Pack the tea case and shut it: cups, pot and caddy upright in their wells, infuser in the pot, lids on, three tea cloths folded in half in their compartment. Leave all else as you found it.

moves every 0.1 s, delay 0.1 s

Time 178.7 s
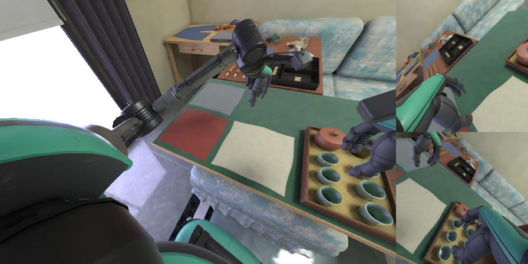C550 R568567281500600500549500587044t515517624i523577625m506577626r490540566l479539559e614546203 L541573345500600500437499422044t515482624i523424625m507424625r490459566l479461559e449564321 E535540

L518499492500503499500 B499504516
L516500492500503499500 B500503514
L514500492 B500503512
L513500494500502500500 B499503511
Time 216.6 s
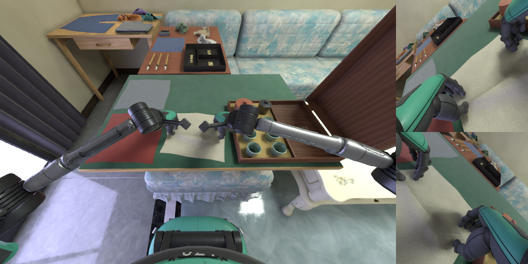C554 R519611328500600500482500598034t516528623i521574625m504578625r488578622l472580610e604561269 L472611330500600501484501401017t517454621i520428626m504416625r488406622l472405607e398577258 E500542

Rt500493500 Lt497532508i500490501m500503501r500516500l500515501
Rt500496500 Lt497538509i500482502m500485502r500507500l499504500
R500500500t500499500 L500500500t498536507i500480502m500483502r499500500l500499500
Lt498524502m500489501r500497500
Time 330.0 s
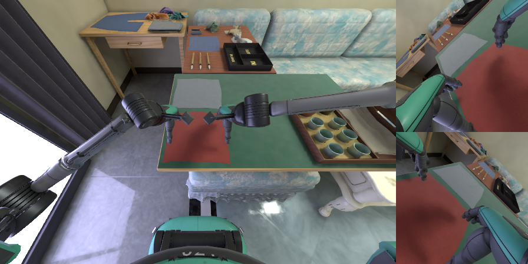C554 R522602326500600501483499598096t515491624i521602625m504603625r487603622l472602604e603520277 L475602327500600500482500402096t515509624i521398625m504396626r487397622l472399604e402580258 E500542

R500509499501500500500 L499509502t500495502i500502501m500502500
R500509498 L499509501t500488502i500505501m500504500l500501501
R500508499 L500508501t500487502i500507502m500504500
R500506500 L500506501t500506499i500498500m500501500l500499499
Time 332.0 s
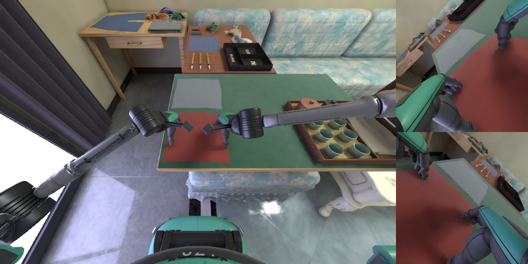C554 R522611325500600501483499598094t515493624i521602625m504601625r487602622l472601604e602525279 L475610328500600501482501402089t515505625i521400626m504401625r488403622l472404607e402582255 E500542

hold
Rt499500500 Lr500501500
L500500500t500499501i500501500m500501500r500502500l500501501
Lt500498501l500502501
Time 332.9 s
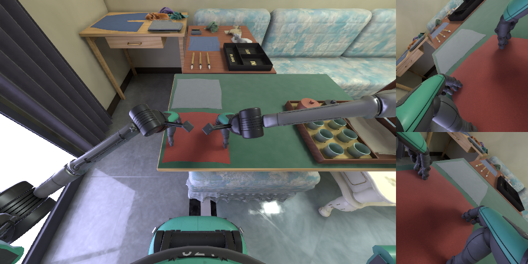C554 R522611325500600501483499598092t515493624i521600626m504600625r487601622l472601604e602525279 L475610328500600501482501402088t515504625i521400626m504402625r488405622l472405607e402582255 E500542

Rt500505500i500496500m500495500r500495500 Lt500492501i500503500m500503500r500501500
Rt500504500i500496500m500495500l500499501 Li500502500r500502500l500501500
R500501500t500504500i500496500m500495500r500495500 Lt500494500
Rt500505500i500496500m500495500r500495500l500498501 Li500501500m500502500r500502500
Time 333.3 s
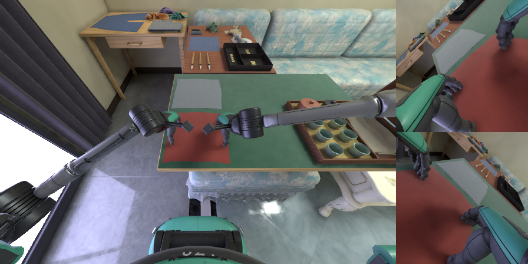C554 R522611325500600501483499598079t515499624i521594626m504592625r487594622l472599605e602525279 L475610328500600501482501402078t515498625i521405626m504405625r488406622l472406607e402582255 E500542

Ri500496500m500495500r500495500l501495502 Lt500495500i500502500l500501500
Rt500505500i500496500m500495500r500495500l500495502 Lt500495500i500503500m500502500r500502500l500501501
Rt500505500i500496500m500495500r500495500l500495502 Lm500502500r500502500l500502501
Rt500506500i500496500m500495500r500495500l500494501 Lt501495500i500502500m500502500r500502500
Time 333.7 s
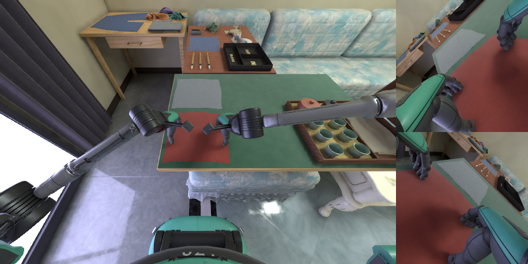C554 R522611325500600501483499598072t515501624i521590626m504587625r487589622l473594607e602525279 L475610328500600501482501402074t515496625i521407626m504406625r488408622l472407607e402582255 E500542

Rt500506500i500496500m500495500r500495500 Lt501495500m500503500r500502500l500502501
Rt500506500i500496500m500495500r500495500l500497500 Lt501494500i500502500r500502500l500501501
Rt500506500i500496500m500495500r500495500l499501499 Lm500503500r500503500l500502501
Rt500506500i500496500m500495500r500495500l499503498 Lt500494500i500503500l500503501
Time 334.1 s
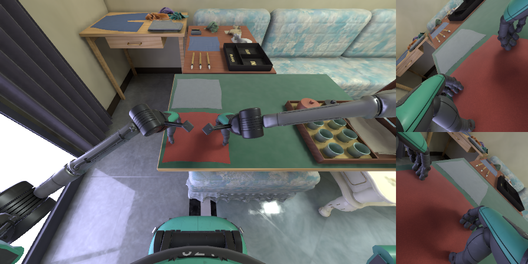C554 R522611325500600501483499598062t515505624i521584626m504580625r487582622l474583611e602525279 L475610328500600501482501402069t515493625i521409626m504409625r488411622l472409609e402582255 E500542

Rt500507500i500495500m500495500r500495500l499503498 Lm500503500r500503500
Ri500495500m500495500r500495500l499505498 Lt500494500l500502500
Rt500507500i500495500m500496500r500495500l499508498 Lt500494500i500502500m500503500r500502500l500502500
Ri500495500m500495500r500495500 Lr500502500
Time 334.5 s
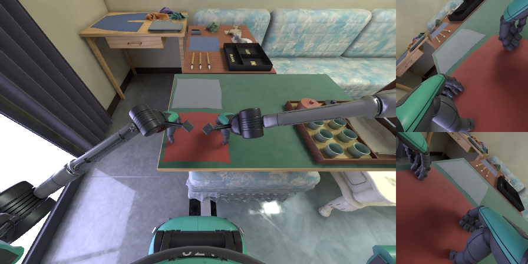C554 R522611325500600501483499598053t515508624i521578626m504574625r487576622l473583611e602525279 L475610328500600501482501402064t515491625i521412626m504412625r488414622l472412610e402582255 E500542

Rt501507500i500495500m500496500r500495500 Lt500494500i500502500m500502500l500501500
Ri500494500m499496500r500495500 Lt501494499i500502499r500502500l500502500
Rt501506500i500494500m499496500r500495500 Lt501494499i500502499m500502500r500502500
Rt500506500i500494500m500496500r500495500 Lt501493499i500503499m500503499r500503500l500503500
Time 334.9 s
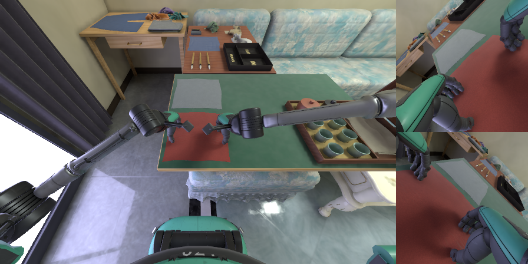C554 R522611325500600501483499598044t515512624i521572626m504569625r487570622l472590609e602525279 L475610328500600501482501402059t515488625i521414626m504414625r488416622l472414609e402582255 E500542

Rt500506500i500494500m500495500r500495500 Lt500493500i500505500m500505500r500505500l500504500
Rt500506500i500494500m500495500r500495500 Lm500505500r500505500l500505500
Rt500506500i500494500m500495500r500495500 Lt500493499i500504500m500505500r500505500l500504500
Rt500506500i500494500m500495500r500495500 Lt500493499i500504500m500505500r500504500l500504500
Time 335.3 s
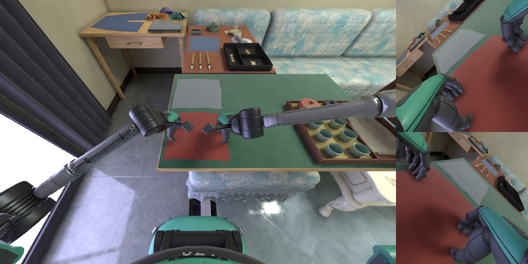C554 R522611325500600501483499598035t515514624i521565626m504563625r488564622l472590609e602525279 L475610328500600501482501402049t515483624i521419626m504419625r488421622l472419609e402582255 E500542

Rt500507500i500494500m500495500r500494500 Lt500493499i500504500m500504500r500504500l500504500
Rt501503500i500493500m500495500r500494500 Lt500495500i500504500m500504500r500504500l500504500
Ri500493499m500495500r500494500 Lt500495500i500504500m500504500r500504500l500504500
Ri500493499m500495500r500494500 Li500504500m500504500r500504500l500504500
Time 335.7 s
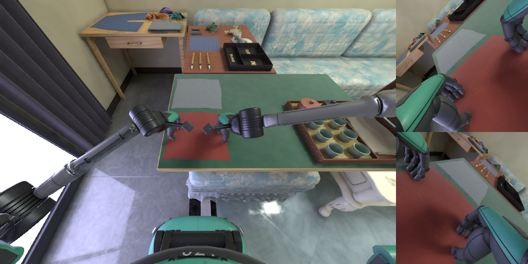C554 R522610325500600501483499598027t514515625i521558626m504557625r488557622l472590609e602525279 L475610328500600501482501402038t515476623i521423626m504423625r488426622l472424609e402582255 E500542

Ri500494499m500495500r500494500 Lt500496499i500505499m500505499r500504500l500504500
Ri500495500m500495500r500494500 Lt500496499i500505499r500504500l500504500
Ri500496500m500495500r500495500 Lt500496499m500504499r500504500
Rt500505500i500498500m500499500 Lm500503500l500502500
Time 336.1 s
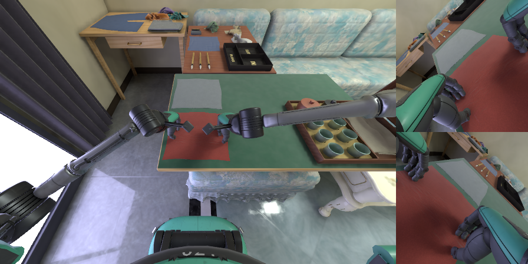C554 R522610325500600501483499598021t515515625i521550625m504551625r488550622l472590609e602525279 L475610328500600501482501402027t516471623i520429625m504429624r488431622l472429609e402582255 E500542

Rt501511499i500498499m500498499 Lt500498500i500501500
Rt501515498i500496498m501497498 Lt500498500i500502500r500501500l500502500
Rt501515498 Lt499504502i501499501m500500501r500503500l501503500
Rm500497499 Lt499501502i501502501m500503501r499506500l501506500
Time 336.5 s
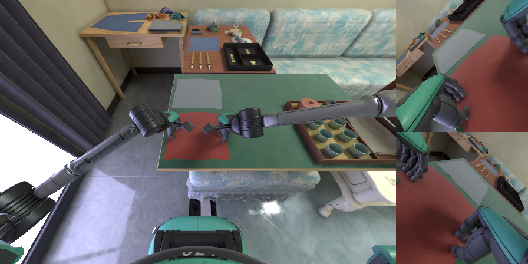C554 R522610325500600501483499598012t515521624i521547624m504549625r488547622l472590609e602525279 L475610328500600501482501402022t516468623i520431625m504432624r488433622l472431609e402582255 E500542

Rt500506499i500499500 Li500503501l500506500
R500500500i500499500m500498500 Lt500497500i500505500m500504500r500506500l500506500
Rt500504500i500498500m500498500 Lt500496500i500506500m500505500r500506500l500506500
Rm500497499 Lt500495500i500506500m500505500r500506500l500506500
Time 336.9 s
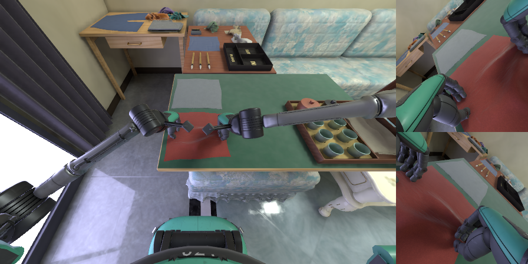C554 R522611325500600501483499598002t516529623i521544623m504547625r488547622l472590609e602525279 L475610328500600501482501402020t515469624i521434626m504435625r487439622l472438610e402582255 E500542

Rt500504499 Li500506500m500505500r500506500l500506500
Rt500505499 Lt500494500i500506500m500505500r500506500l500506500
Lt500493499i500506499m500505500r500506499l500506500
Lt500497499i500506500m500505500r500506499l500506500
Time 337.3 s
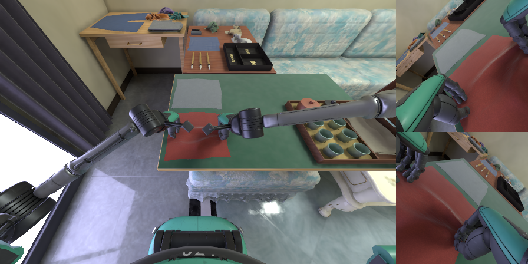C554 R522611325500600501483499598000t516530623i521542623m504546625r488547622l472590609e602525279 L475610328500600501482501402013t515468625i521440626m504440625r487446622l472444610e402582255 E500542

Li500506500m500505500
Rt500504499 Li500505500m500505500
Li500507499m500505500
Lm500506499
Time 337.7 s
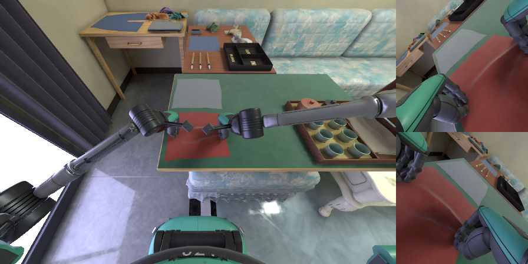C554 R522611325500600501483499598000t516531623i521542623m504546625r488547622l472590609e602525279 L475610328500600501482501402003t515465624i521447626m504446626r487453621l472451610e402582255 E500542

Lt500498500i500503499m500504499r500498501l500499500
R500499500t500503499i500503501m500501500r500502500l500498501 L500500499t500503500i500488500m500490499r500490500l500487500
R500497500499500500500t499502501i501509503m500506501r499507500l499490502 L500497499t500505500i501485501m500486499r500485501l499484500
R500493503t499501501i501516503m500513501r500511500l501478501 L500494501t500502500i500490500m500488499r500492500l500491500
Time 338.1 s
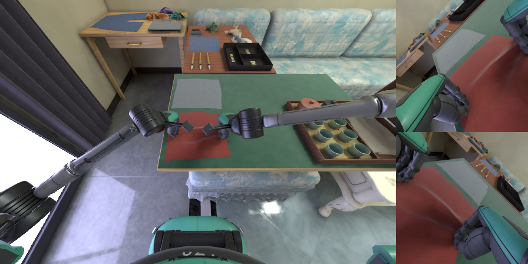C554 R522610325500600501483499598000t516532623i521542623m504546625r488547622l472590609e602525279 L475610328500600501482501402000t515464624i521450625m504448625r487450622l472449610e402582255 E500542

R499490506t500495501i501524503m500520501r499516501l502483500 L499490502t500506500i500491500m500492500r500490500l500493499
R498491508t500488501i500523501m500522501r500516500l501496498 L499492502t500510500i499489500m500491501r500488500l500489500
R499496508t500484500i499520500m500521500r500517500l500506499 Lt500515500i500484500m500487501r501488500l501485500
R500499505t500482500i499520499m500519499r501516500l500515499 Lt500517500i500483500m500484500r501487500l500486500
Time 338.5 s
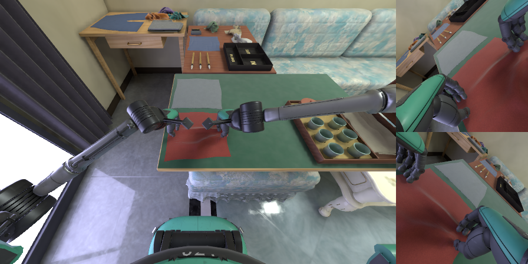C554 R522607327500600500483500598022t515528624i522564626m504565626r487563622l473571610e601523279 L474607328500600501482501402022t515471624i521435625m504433625r487435622l471434609e402581256 E500542

Rt500482499i500519499m500518499r501518500l500514500 L500499500t500518500i500483500m500483500r500483500l500482499
Rt500481500i500520500m500517500r500522499l500518497 Lt500519500i500482500m500483500r500483501l501484498
R500500500t500481500i500518500m501517500r500521499l500516495 Lt500519500i500483500m500483500r500480500l501484496
Rt500482499i500517499m501517500r500518499l500513494 Lt500518499i500485500m500482500r500479499l501487495
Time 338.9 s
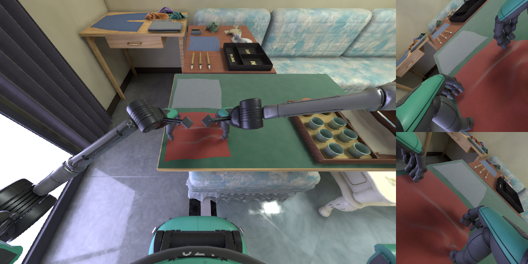C554 R522607329500600500483500598062t515509624i521585625m503586625r488582622l472587609e601523279 L474607328500600501482501402059t515490625i521416625m504416625r488419622l471415609e402581256 E500542

Rr500510500l500509495 Lt500513499i500490500m500486500r500486499l500489496
Rr500507500 Li500492499r500491499
Rr500505500 Lr500496500l500496498
Rt500501500i500497501m500499500r500499500l499502499 Lt500499500i500501500m500501500r500501500l500499500
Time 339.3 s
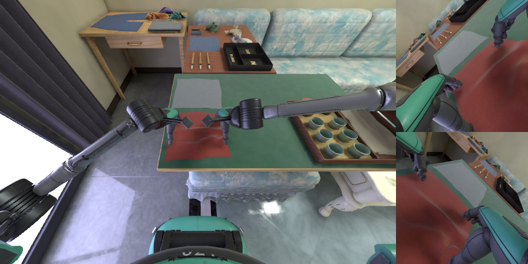C554 R522607329500600500483500598096t515488623i521605624m504605625r488604622l473601604e601523279 L474607328500600501482501402096t515511623i521397625m504394626r488396622l472398604e402581256 E500542

R499501500t500503501m500497500 L500501500t500498501i500503501m500501500r500502500
R498503500 L500503500i500502501m500503500
R498504500 L500504500
R499504500 L500505500
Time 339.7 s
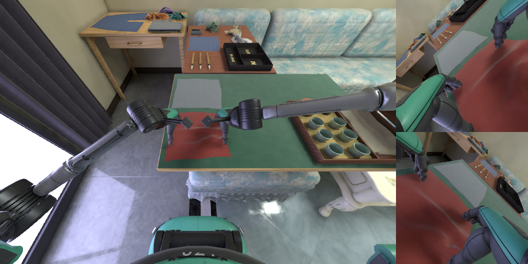C554 R521608329500600500483500598096t515490624i521603625m504603625r488603622l472601604e601524280 L474608328500600501482501402096t515510624i521397625m504395625r488397622l472398603e402581256 E500542

R500504500 L500505500
R501505499 L500504500
R500504499 L500503500
R500503500 L500503499
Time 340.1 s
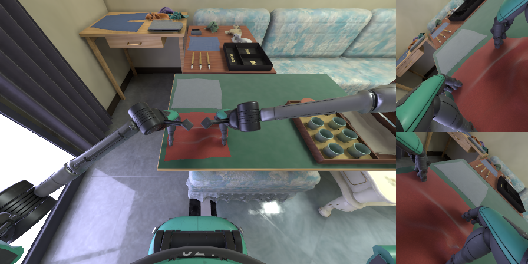C554 R521610329500600500483500598096t515491624i521603625m504603625r488603622l472601604e600525280 L474610329500600501482501402096t515509624i521397625m504397625r488397622l472398603e402582255 E500542

L500502499
R500501500 L500501500
hold
Lt501500500
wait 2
R500501499m499500500
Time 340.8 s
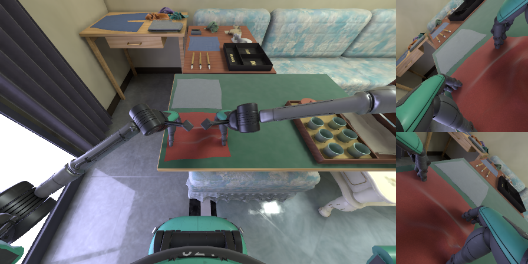C554 R521611329500600500483500598096t515491624i521603625m504603625r488603622l472601604e600525281 L474610329500600501482501402096t515509624i521397625m504397625r488397622l472398603e402582255 E500542

Lm501501500
Lt501499500
hold
Rt500499500 Lt500495501i500502500m500502500r500505500l500501501
Lt500491502i499504501m500504500r500507500l500505503
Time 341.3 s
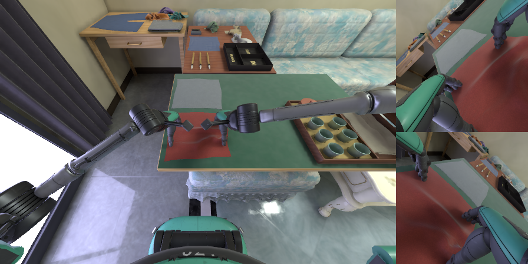C554 R521611329500600500483500598096t515491624i521603625m504603625r488603622l472601604e600525281 L474611329500600501482501402096t515510624i521397625m504397625r488397622l472398603e402582255 E500542

Rt500503500i500496500m500497500r500497500l500497501 Lt500491502i500504501m500505500r500507500l500506503
Rt500505500i500494500m500494500r500495500l500496502 L500501500t500488502i500505501m500505500
Ri500495500l500495502 Lt500489502m500504500r500502500
Ri500495500m500494500r500495500l500495502 Lt500490502i500504501m500504501r500502500l500501501
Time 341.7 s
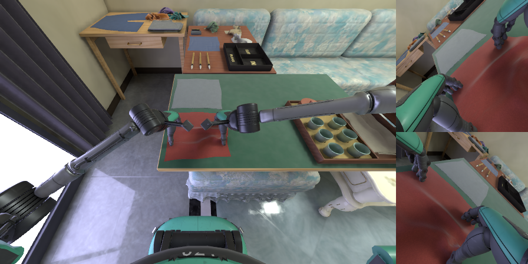C554 R521611329500600500483500598090t515494624i521597625m504600625r488599622l473596606e600525281 L474610328500600501482501402087t515504625i521403626m504401625r488404622l472404606e402582255 E500542

Ri500495500m500494501r500495500l500495502 Lt501491501i500503500l500502501
R500501501i500495500r500495500l499494501
R500502502500500500500t500498500i500495500m500494500r500495500l499496500 Lt501493501m500502500
Ri500495500r500495500l499497500 Lt501494501i500501500r500501500
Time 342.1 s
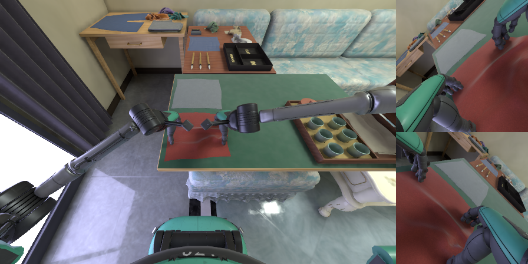C554 R521611329500600500483500598084t515495624i521592625m504596625r488594622l473587610e600525281 L474610329500600501482501402080t515499625i521406627m504403626r488406622l472406607e402582256 E500542

Ri500495500m500495500r500495500l499501499 Lm500503500r500502500
Ri500495500m500495500r500495500l499503498
Ri500495500m500495500r500495500l499503498
Ri500495500m500495500r500495500l499506498
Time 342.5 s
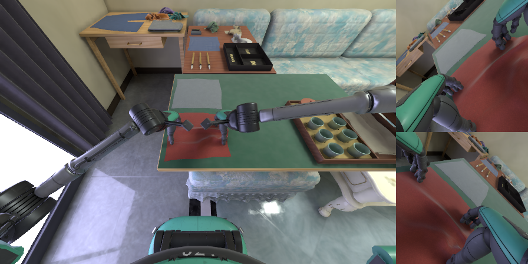C554 R521611329500600500483500598080t515494625i521585625m504593625r488587622l473583611e600525281 L474610328500600501482501402079t515499626i521407627m504404626r488408622l472406607e402582255 E500542

R501502499i500495500m500495500r500495500l499508498
Ri500495500m500495500r500495500
Ri500495500m500495500r500495500
Ri500495500m500495500r500495500
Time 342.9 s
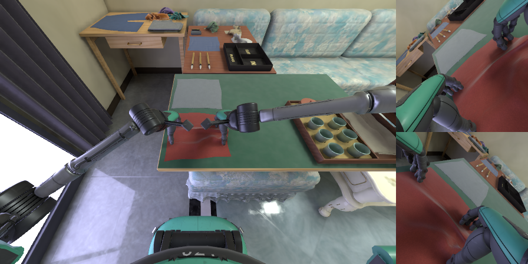C554 R521611329500600500483500598076t515493625i521580625m504589625r488581622l472589609e600525281 L474610328500600501482501402079t515499626i521407627m504404626r488408622l472406607e402582255 E500542

Ri500495500m500495500r500495500
Ri500495500m500495500r500495500
Ri500495500m500495500r500495500
Ri500495500m500495500r500495500
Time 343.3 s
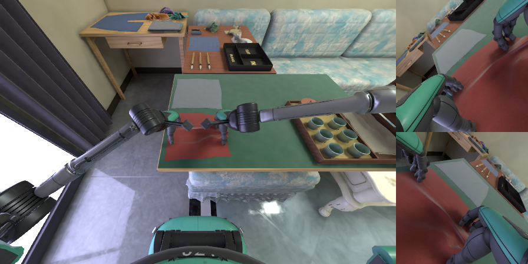C554 R521611329500600500482500598073t515493625i521576626m504585625r488575622l472590609e600525281 L475610328500600501482501402078t515499626i521407627m504404626r488408622l472406607e402582255 E500542

Ri500494500m500495500r500495500
Ri500494500m500495500r500495500
Ri500493500m500495500r500495500
Ri500492499m500495500r500495500
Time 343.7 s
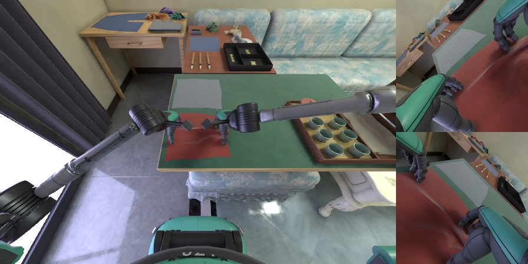C554 R521611329500600501483499598069t515493624i521574626m504580625r488569622l472590609e600525281 L475610328500600501482501402078t515499626i521407627m504404626r488408622l472406607e402582255 E500542

Ri500497499m500495500r500495500
Rm500495500r500495500
Rm500495500r500495500
Rm500495500r500495500
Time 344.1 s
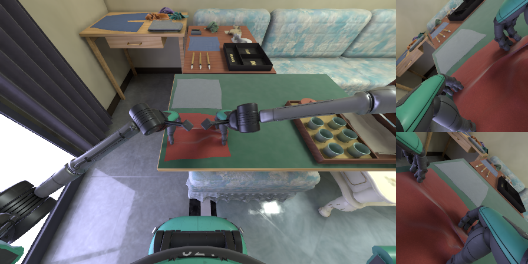C554 R521611329500600501483499598067t515492624i521572626m504575625r488563622l472590609e600525281 L474610328500600501482501402078t515499626i521407627m504404626r488408622l472406607e402582255 E500542

Rr500495500
Rt500503501i500499500m500499500r500507500
Rt500508501i500497499m500498499
Rt500512502i499495499m500497499
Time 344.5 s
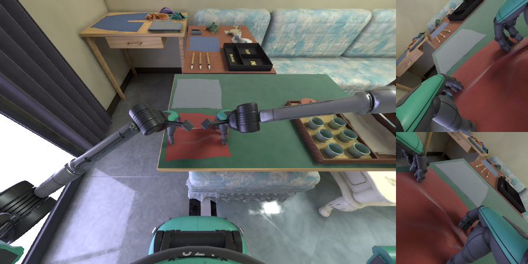C554 R521611329500600501482499598065t515493624i521571625m504575626r488562622l472590609e600525281 L474610328500600501482501402078t515499626i521407627m504404626r488408622l472406607e402582255 E500542

hold
hold
Ri500498500m500497500r500499500
Rt501508501
hold
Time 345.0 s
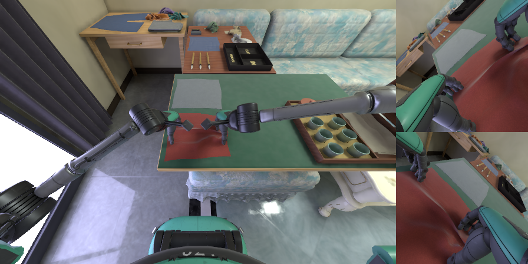C554 R521611329500600500483500598057t514497625i520566624m504573625r488567622l472590609e600525281 L474610329500600501482501402078t515499626i521407627m504405626r488408622l472406607e402582256 E500542

Rt501508501i500499500m500497499
Rr500499500
R500501501
R500499501t501505500 L500499501t501495500
R500496501i500501500 L500496500t501493500i500501500
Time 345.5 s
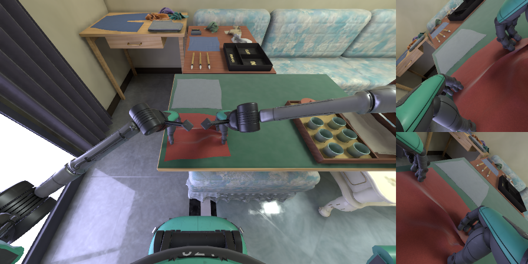C554 R521611329500600499483501598053t515500625i521565624m504570624r488566622l472590609e600525281 L474610328500600501482501402078t515498626i521407627m504405626r488408622l472406607e402582256 E500542

Rt500501500i500509502m500507502r499509501l500502499 L500495499504499500500t501491500i500503500m500502500l500501500
R500498500t500496499i501523502m500518502r499522501l500505498 L499495497507499499500t500493500i500504500m500503500r500501500l500502501
Rt500494499i500529501m500524501r500528500l500507497 L500496495507500498500t499507499i500497499m500502500r500503500l500502501
Ri500522499m500519499 L500497495506500499500t499505499i500501499m500505500r500505500l500503501
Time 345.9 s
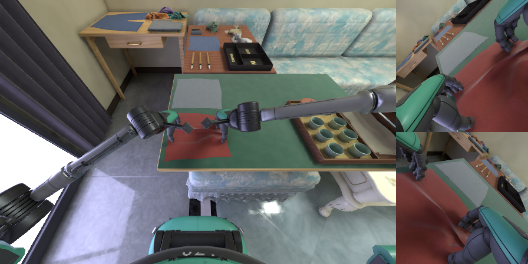C554 R521610328500600500483500598059t515502625i521574626m504578626r487574623l472591609e600525280 L474609328501600505483506402066t516489626i521410627m504407626r488408622l473408608e401582254 E500542

Rr500512499 L500499497504500499500i500500499
Rr500505499 Lt500501499m500505500
Lt500499500i500503500
Lt500502500i500499500m499500500
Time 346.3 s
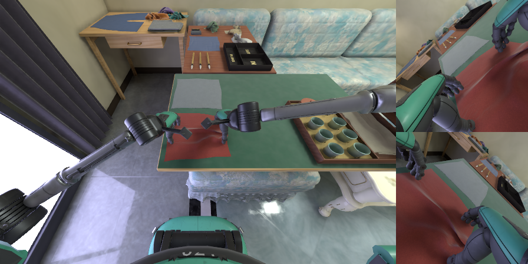C554 R521610329500600500483500598084t515497624i521596625m504596625r487597622l472595607e600525280 L474608327502599512483512402068t515495625i521410626m504413626r488413622l473411609e399582251 E500542

Lt500495500i500503500m500502499
Lt500498500i500503500m500501500
Li500501500m500501500
Li500501500
L500502500t500497500i500502500m500501500
L500503500t500502500i500500499m500499500
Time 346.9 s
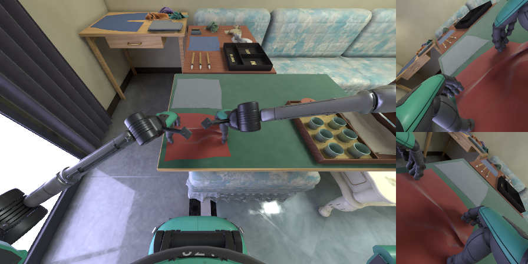C554 R521610329500600500483500598084t515497624i521596625m504596625r487597621l472595607e600525280 L474608327502599511483512402064t515493625i521413626m504414625r488413622l473411609e399582251 E500542

L500503500t500499500i500501500m500501500
Lt500501500m500499500
hold
hold
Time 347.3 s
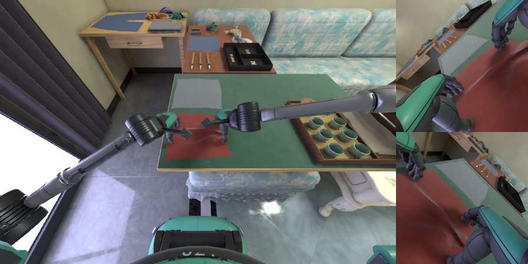C554 R521610329500600500483500598084t515497624i521596625m504596625r487597621l472595607e600525280 L474609327502599511483512402063t515492625i521414626m504414625r488413622l473411609e399582251 E500542

L500501501t500501499
L500501502
L500500503
L500500505
L500500506t501499500
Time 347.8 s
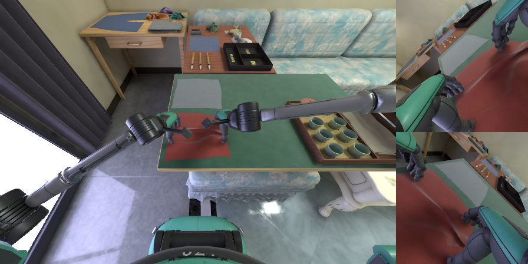C554 R521610329500600500483500598084t515497624i521596625m504596625r487597621l472595607e600525280 L474609328502599511483511402065t515494624i521414626m504414625r488413622l473411609e399582251 E500542

L500500507t500499500
L500500507
L500500507
L500500507t500498501
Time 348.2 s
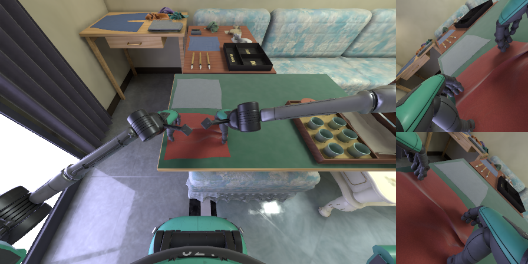C554 R521610329500600500483500598084t515497624i521596625m504596625r487597621l472595607e600525280 L474609330502599511483511402065t515494624i521414626m504414625r488413622l473411609e401582253 E500542

L500500506
L500500504t500497501
L500500503
Lt500496500
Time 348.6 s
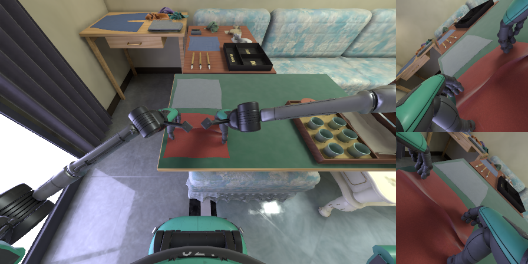C554 R521610329500600500483500598084t515497624i521596625m504596625r487597621l472595607e600525280 L474609333502599511483511402066t515495625i521414626m504414625r488413622l473411609e401582254 E500542

Lt500496500
Lt500496500
Lt500496500
R500499500501500500500
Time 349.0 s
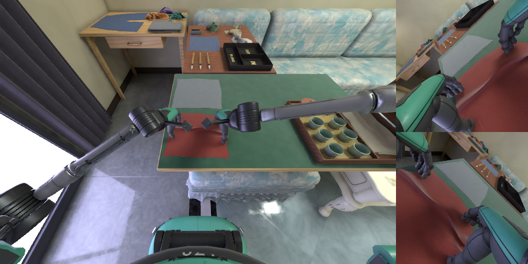C554 R521610329500600500483500598084t515497624i521596625m504596625r487597621l472595607e600525280 L474609333502599511483511402064t515493625i521414626m504414625r488413622l473411609e402582254 E500542

R501499499505500501500
R501499497508500501500
R501500497506500501500 L500500501
R500501499 L500500503
